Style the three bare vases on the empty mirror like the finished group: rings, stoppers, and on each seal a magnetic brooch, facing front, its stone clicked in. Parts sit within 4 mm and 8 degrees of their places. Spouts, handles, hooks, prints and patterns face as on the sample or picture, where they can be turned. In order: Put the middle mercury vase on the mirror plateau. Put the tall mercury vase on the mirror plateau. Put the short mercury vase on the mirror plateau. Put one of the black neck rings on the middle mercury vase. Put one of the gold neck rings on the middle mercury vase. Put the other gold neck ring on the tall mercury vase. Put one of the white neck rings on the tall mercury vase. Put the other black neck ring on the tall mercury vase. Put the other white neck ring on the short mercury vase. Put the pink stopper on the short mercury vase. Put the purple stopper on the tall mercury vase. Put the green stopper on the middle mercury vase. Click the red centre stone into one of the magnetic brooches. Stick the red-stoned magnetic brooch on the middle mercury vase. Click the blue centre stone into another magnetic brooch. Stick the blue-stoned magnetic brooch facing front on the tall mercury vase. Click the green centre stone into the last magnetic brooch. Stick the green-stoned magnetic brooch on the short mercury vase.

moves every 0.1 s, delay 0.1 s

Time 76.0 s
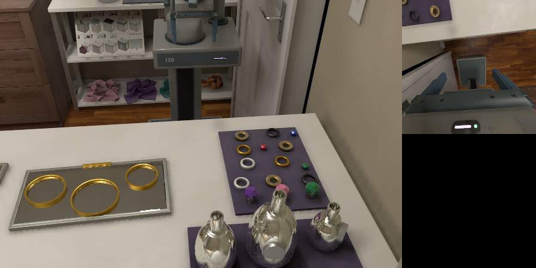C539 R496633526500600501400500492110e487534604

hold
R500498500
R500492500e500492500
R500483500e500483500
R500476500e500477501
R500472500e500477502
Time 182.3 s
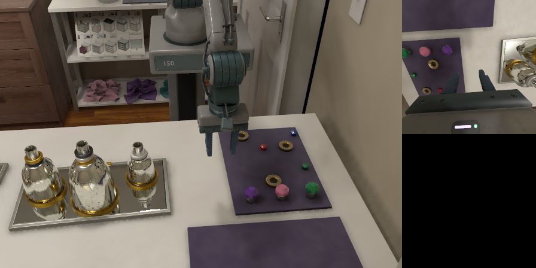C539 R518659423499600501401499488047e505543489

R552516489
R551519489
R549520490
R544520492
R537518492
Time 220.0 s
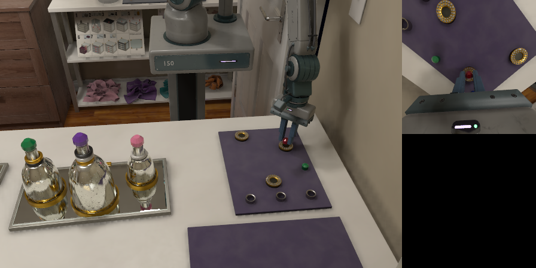C539 R563683465493599492419499559017e555550516

R501513503
R500514501
R500513499
R500513499
R500513499
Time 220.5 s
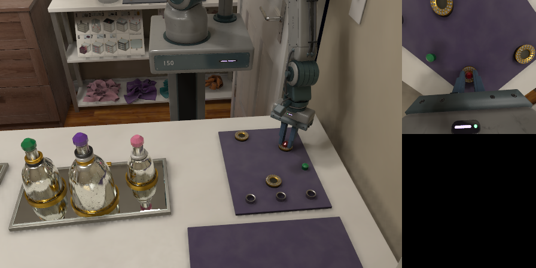C539 R563687465493599491419500559018e556553515

hold
hold
R500503500
R500495500
R500488500
R499484501
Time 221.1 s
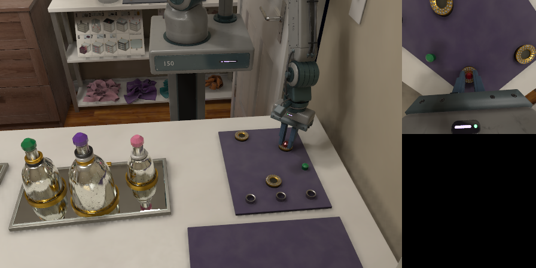C539 R563686465493599492419499559017e555552516

R499489500
hold
hold
hold
R500499501502503498500
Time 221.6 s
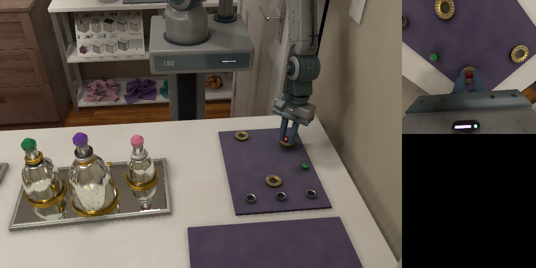C539 R563683465493599492419499559017e555550517

R498498501504507497500
R493497501506511495500
R488497502507514494500
R481498502507516492500
R476498502507517491500
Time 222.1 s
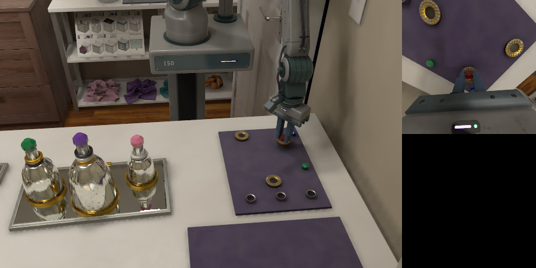C539 R559682466502600502433500574017e546547509

R470497501507517491500
R466498501507517491500
R463498500506517490500
R459498499505517490500e450493476
R456498498505516490500
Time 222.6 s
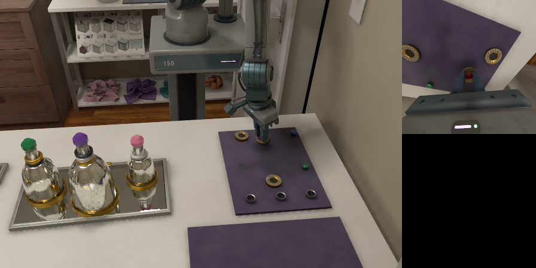C539 R541681467521597509459500591017e523542496

R455499499504516490500
R453499498503517489500
R451498498503517489500
R449498497502517489500
R448499496502517489500
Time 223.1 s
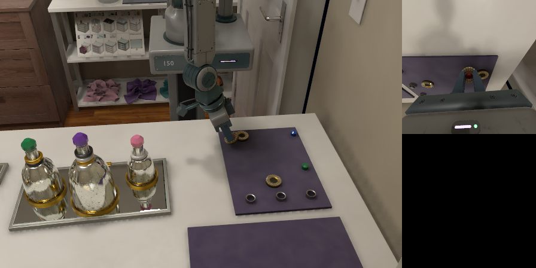C539 R517680466541591505488500599017e492541488

R447499496501517489500
R446499495500516489500
R446498494499516489500
R446498494498517489500
R445499494498517489500
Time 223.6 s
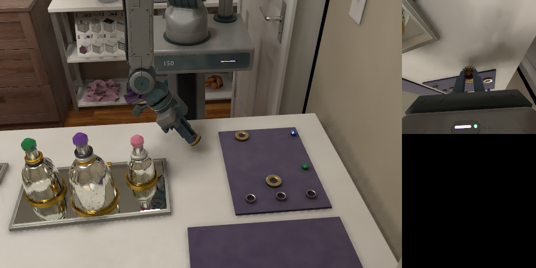C539 R489679463558581490518499598017e464546489

R445499493497517489500
R445499492496517489500
R445498492496517490500
R446498492495517490500
R447498492495517490500
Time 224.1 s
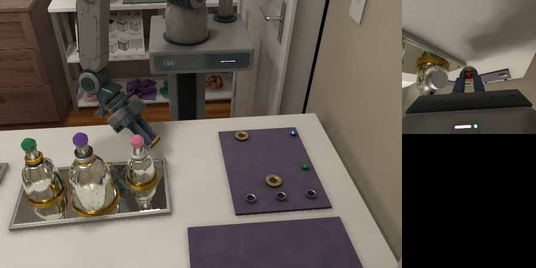C539 R463678460565569468544499590017e445552494

R446498492494517491500
R447498492493517491500e468519515
R449498491493517492500e470520516
R450498491492517492500e470520518
R451498491492517492500
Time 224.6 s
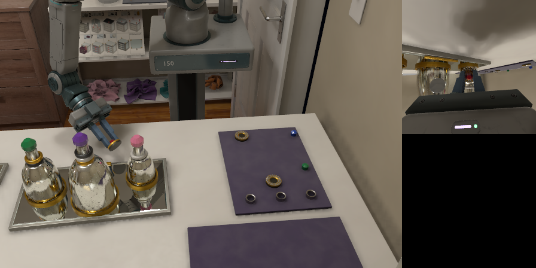C539 R433677455560551439571500570017e424563504

R452498491491517493500
R455498491491517494500
R457498492490517494500
R460498492490517494500
R463499492490517495500
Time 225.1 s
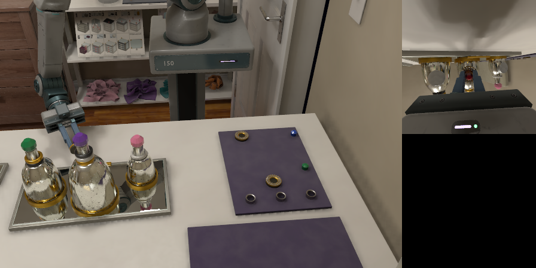C539 R410676450543533416589499546017e411574514

R468498491490517496500
R472498492490517497500
R478499493490516497500
R485500495491514498500
R492499497494510499500
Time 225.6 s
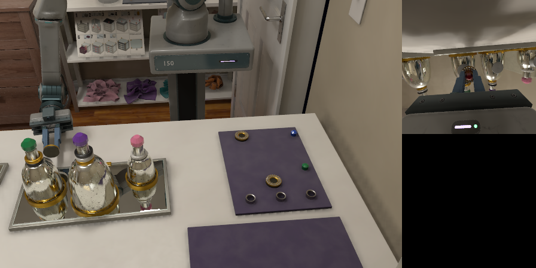C539 R397676447519515403598500519017e405582521

R497499498496506499500
R499499499498503500500
hold
R500500500
hold
R500500500500500500509
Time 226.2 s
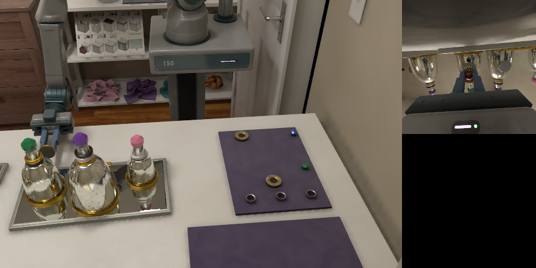C539 R396676446513512402599500513017e404583522

hold
R500500500500500500509
R500500500500500500509
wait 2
R502499492500500500509
R503498483
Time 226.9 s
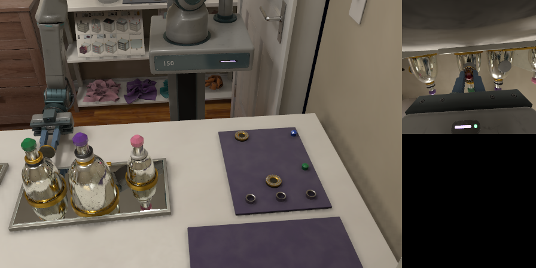C539 R396676445513512402599500513018e404584522

R503499478
R503500480
R503500485
R501500490
R500499495
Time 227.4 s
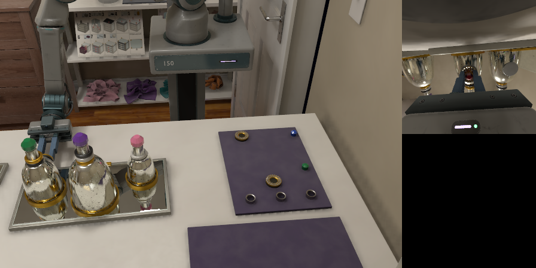C539 R397676436513512402599500513019e406585517

R500499499499500500509
hold
R500500501500500500500
hold
hold
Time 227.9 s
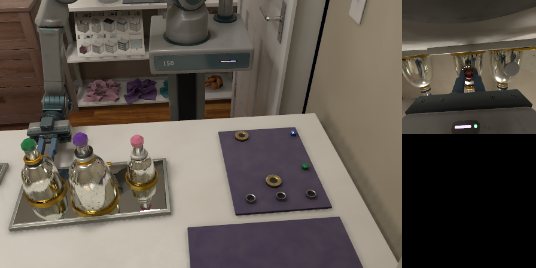C539 R397675436513511401599500513018e406585517

hold
hold
hold
hold
R500500501500500500512
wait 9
R499500509
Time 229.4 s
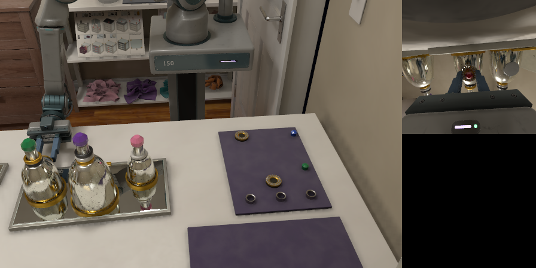C539 R397675436513511401599500513030e406585517

R500500519501499500500
R506499523505494501500
R515497519509489502500
R527495514512487503500
R537493512513486503500
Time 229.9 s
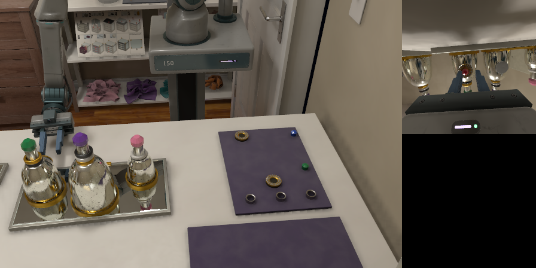C539 R401675445522520405597500523030e408576519

R544492510513486504500e524464484
R548492509513486505500
R551492508512485506500
R552492508512485506500
R554494507512486506500
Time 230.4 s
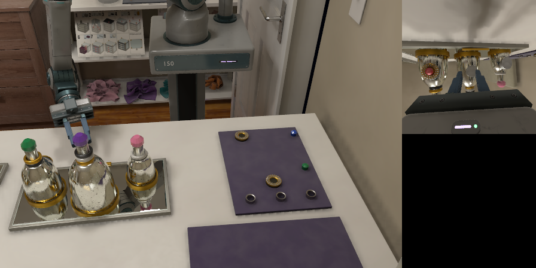C539 R425671450542543420589501547030e422558511

R555495507512486507500
R556495508511485508500
R556495509510485508500
R556496509510485508500
R555497509510486509500
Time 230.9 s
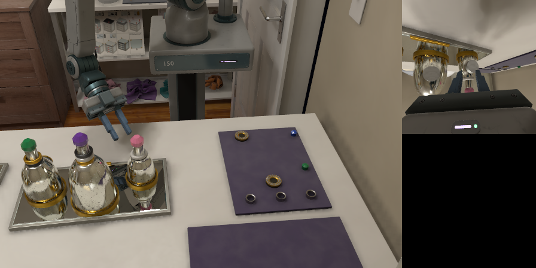C539 R453668454552563443574500567030e440544504

R555498509509486510500
R556499510508485510500
R556500510508485510500
R555500510507485510500
R554501510507485511500
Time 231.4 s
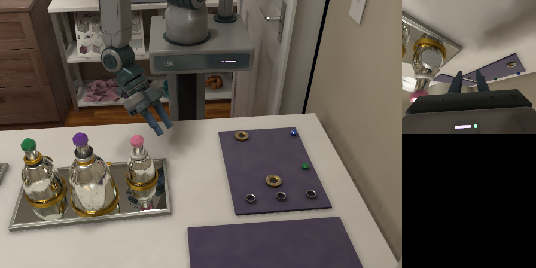C539 R479667458552578465556500583030e457536501

R554502511506486511500
R554502511505486511500
R553503512505485512500
R552504512504485512500
R553505511503485512500
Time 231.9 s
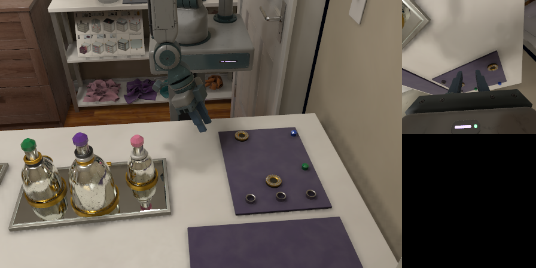C539 R510668465539591488530500596030e486531499

R552505511502485512500
R552505512502485512500
R552507513502486512500
R551508513501486512500
R551508513500485512500
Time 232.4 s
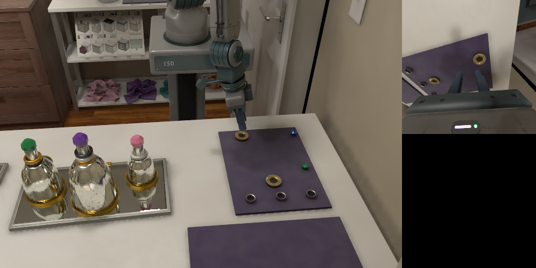C539 R536672470520598500504499600030e521533505

R551508514499485512500
R550510514498485512500
R549511514498485512500
R544511513498486511500
R537509511497488509500
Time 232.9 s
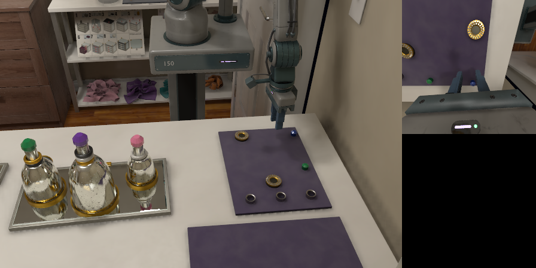C539 R562676477498600500477499597030e552543523

R526507509498492506500
R518505506499495504500
R509503502499497502500
R503501501
hold
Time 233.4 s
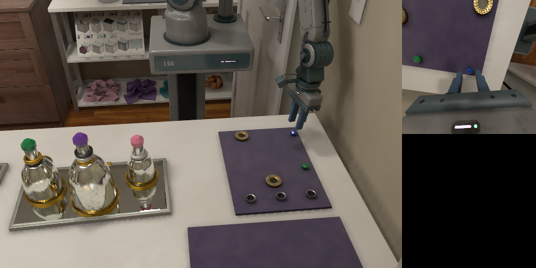C539 R572679480489599496465500594030e561549530

hold
hold
hold
R499506500
R500512500
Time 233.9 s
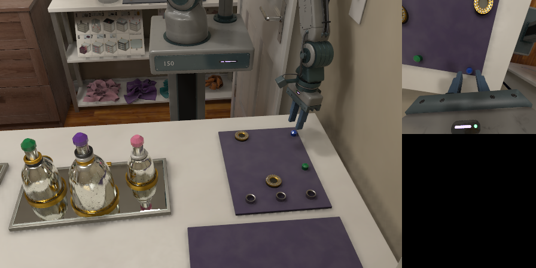C539 R572680480490599496466500594030e561549529

R500516500
R500516500
R499514500
R500511500
hold
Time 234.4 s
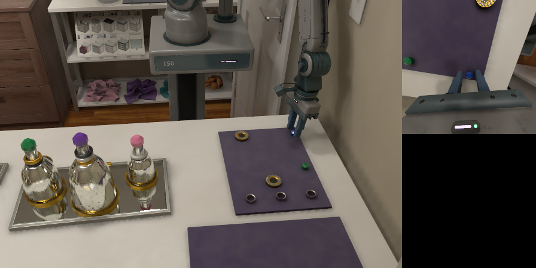C539 R572688480490599497466500594030e563554526

hold
hold
R500500500500500500469
hold
hold
hold
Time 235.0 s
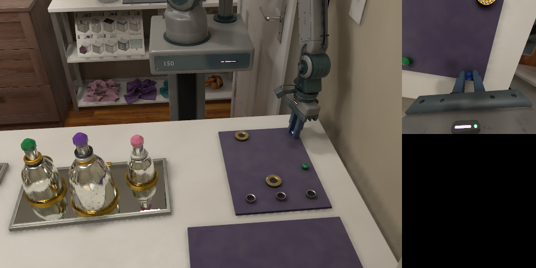C539 R572688480490599496466500594017e563554526

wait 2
R498493497
R495487492
R488487477500501500500
R481492463500502500500
R476494453501503500500
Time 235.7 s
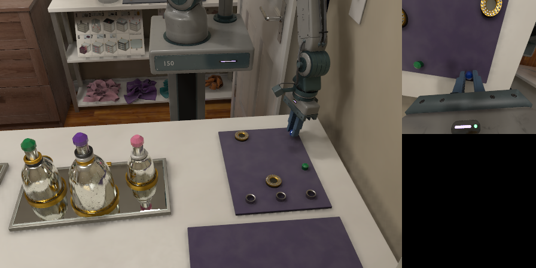C539 R568684472490599497467500594017e560553522

R475495451
R474496452500502500500
R475497452499502500500
R475498451499502500500
R475499452499502500500
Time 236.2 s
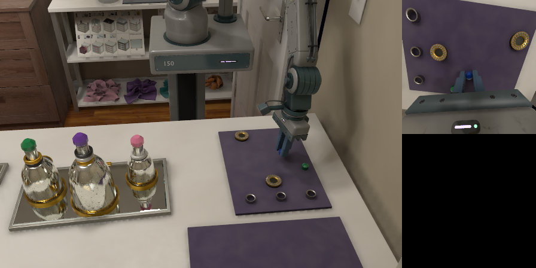C539 R555682446489599497470499596017e552557506

R478499457500503500500
R482500464
R487500474
R491501483499501500500
R496500491
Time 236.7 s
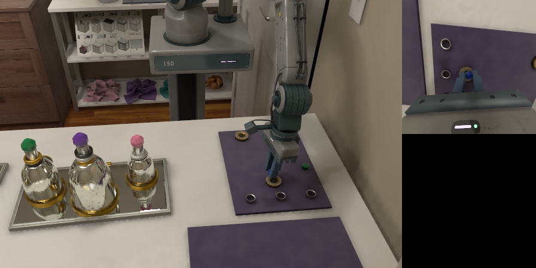C539 R546682430489599498473499596017e546563496

R498500497
hold
hold
hold
R504501501
R507503502
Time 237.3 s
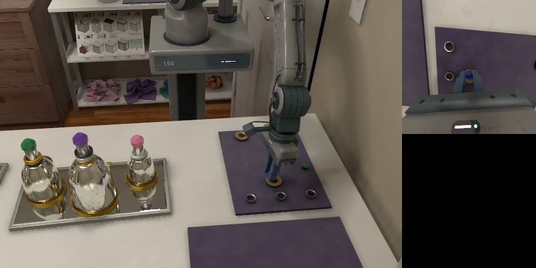C539 R546682429489599497474500597017e546564496

R508507503
R506510502
R503512501
R501514500
R499514500
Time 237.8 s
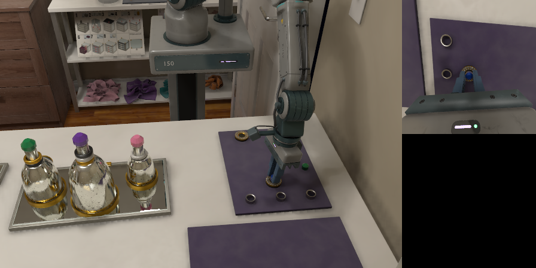C539 R549687430489599497474500596017e548568495

R499513500500500499500
R499514500
hold
hold
R499504500
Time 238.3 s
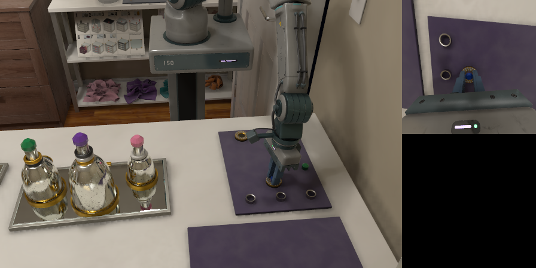C539 R549687430491600498474500596017e547568494

R500496500
R500489500e504494507
R500484501e503492506
R500489501
R500496500
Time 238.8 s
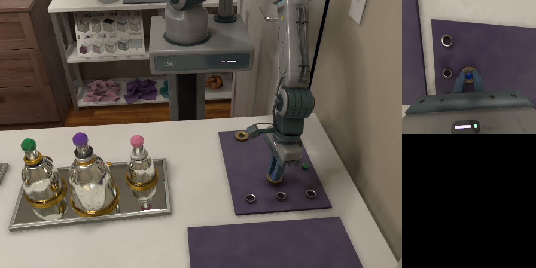C539 R549683430490599497474500597017e548566496

hold
hold
R495498507501502498500
R489497514502505495500
R480496523502509491500
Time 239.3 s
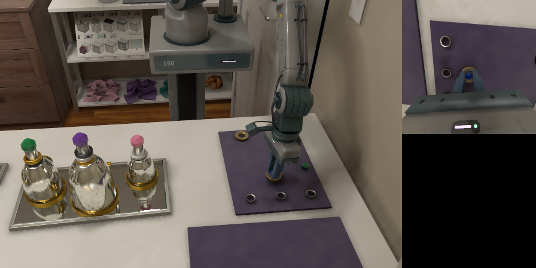C539 R547682433493600499477499597017e546562496

R473495529502511488500
R468494531502513486500
R466494530502513486500
R465494527501513486500
R465494525501513486500
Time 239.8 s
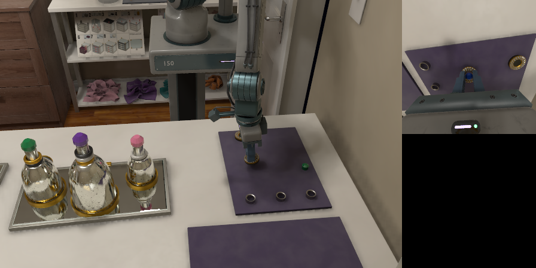C539 R531680448516599500499500600017e521545493

R464494523500514486500
R463494522499514486500
R462494519498514487500
R460494517498514487500
R460495515497514487500
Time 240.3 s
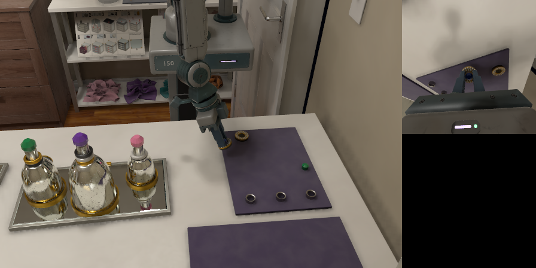C539 R512677459538592491524500597017e482539491

R459495513496514487500
R458495511495514487500e443504515
R458495508495514487500e454505515
R459495506494514488500e458506515
R458495505494514489500
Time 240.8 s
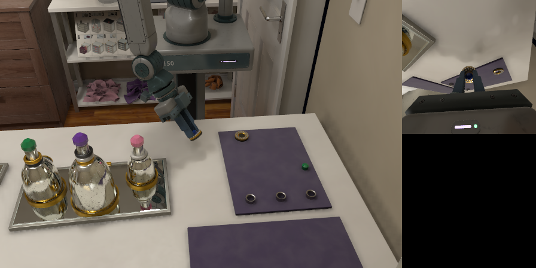C539 R491674464554579471548499588017e453541499

R457495503493514489500
R457496501492514489500
R457496498492514490500
R457496496492514490500
R458497494491515491500
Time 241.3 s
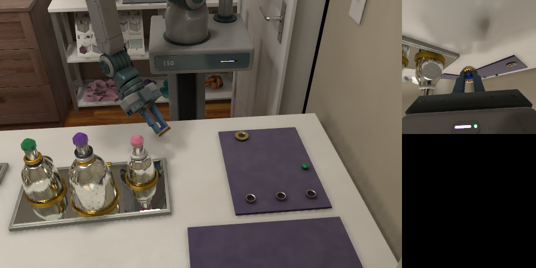C539 R469671464557563447568499573017e434546508

R458498493490515491500
R458497490490515492500
R459498488490515493500
R461499486489515493500
R463500484489515493500
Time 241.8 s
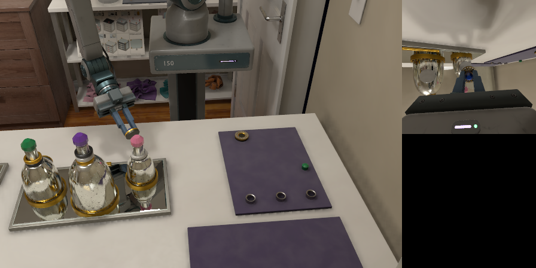C539 R448670458547544424585500552017e419557516

R465500482489515494500e477526513
R468501481489515495500
R472502479488515496500
R477503478488514496500
R484504479489513497500
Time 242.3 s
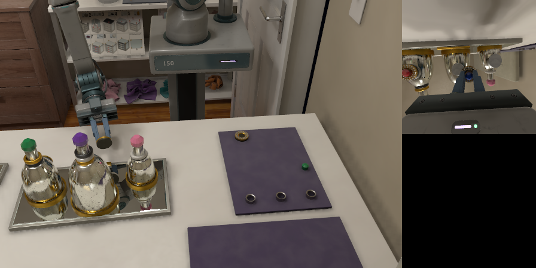C539 R432671448528523407596499528017e409571520

R489504482490512498500
R494503487493509499500
R498502491495505499500
R500502496
R501501498499501500500
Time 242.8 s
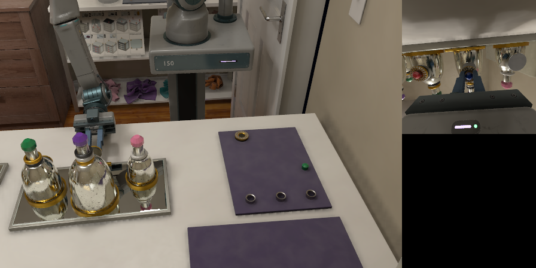C539 R429673442515511402599500515017e406581519

hold
R501500500
hold
R500500501500500500509
hold
R500499500500500500509
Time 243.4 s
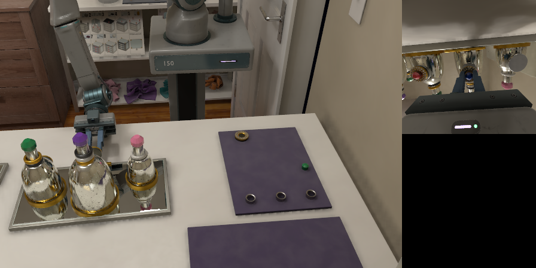C539 R429673442515511402599500515018e406581519

R500500500500500500509
hold
R500500500500500500509
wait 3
R502498491
R503497483
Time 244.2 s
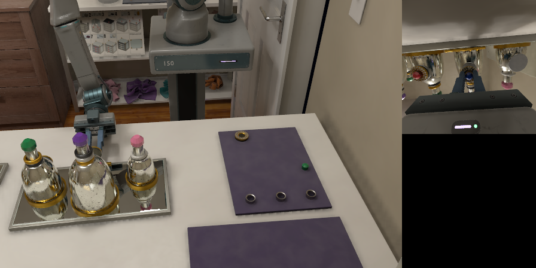C539 R429673442515511402599500515018e407581519

R504498479
R502499481
R502500485
R501500489
R501500495
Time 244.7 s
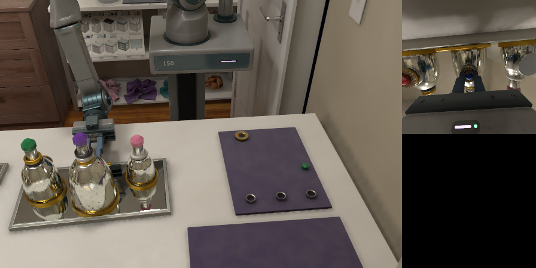C539 R430672433515511402599500515018e409581515

R501499499500500500509
hold
R500499500
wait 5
R500501501
R500502501
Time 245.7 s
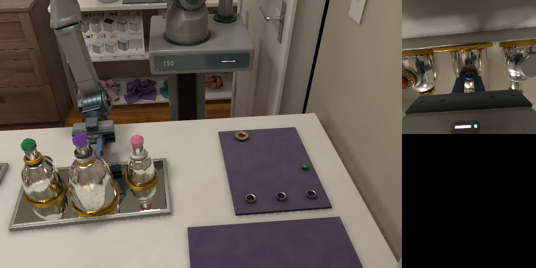C539 R430672432515512402599500515018e409581514

hold
R500501499
hold
hold
hold
R500500500
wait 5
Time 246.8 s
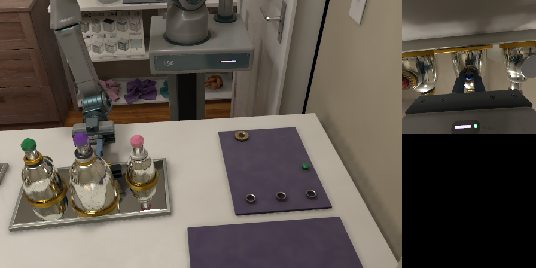C539 R430673432515511402599500515018e409582514

R500501500
R500502500
hold
R500500498
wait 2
R500500499
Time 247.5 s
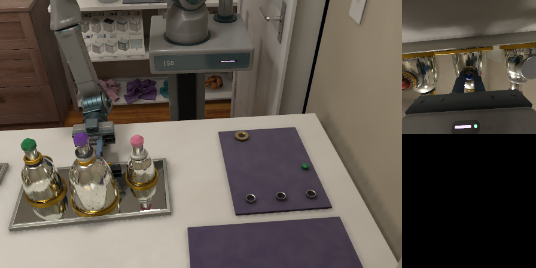C539 R430673432515511402599500515018e409582514

R500500500
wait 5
R500500502
R500500503
hold
hold
hold
hold
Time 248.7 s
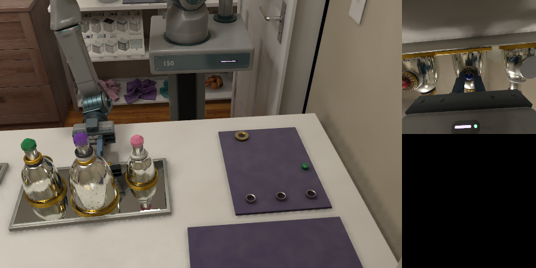C539 R430673432515511402599500515019e409582514

hold
R501498501
R501497501
R501497500
R501498500
hold
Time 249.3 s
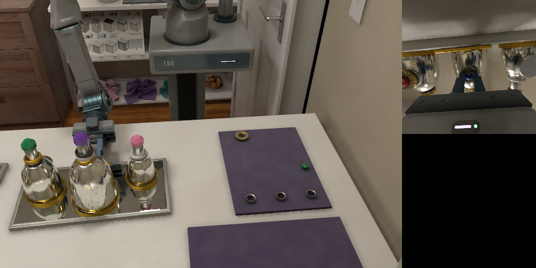C539 R430673432515512402599500515019e409581514

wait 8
R501501501
R501502501
hold
hold
R501498500
